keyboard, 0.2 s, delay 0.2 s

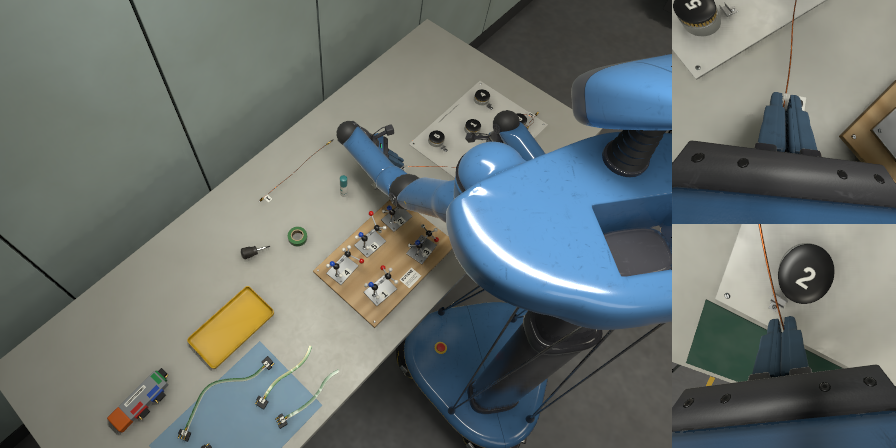R 464 1554 1051, 0 100 0, 5 0 100, 5. L 165 1545 1065, 73 68 -3, -4 0 -100, 7. Base. Camera 1608, -2 88 48, 100 3 0

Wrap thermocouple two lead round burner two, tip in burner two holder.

R> a1 f6 s1 x5 L> a2 f5 s1 x7
